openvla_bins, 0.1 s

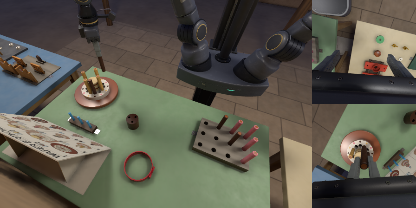R -253 -228 672, -3 63 78, 29 75 -59, 17. L 707 33 505, -3 62 78, 96 24 -15, 110. Base. Camera 659, 3 -62 -78

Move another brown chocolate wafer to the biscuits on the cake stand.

112 117 132 128 131 132 35 128 128 128 128 128 128 255 128 128 128
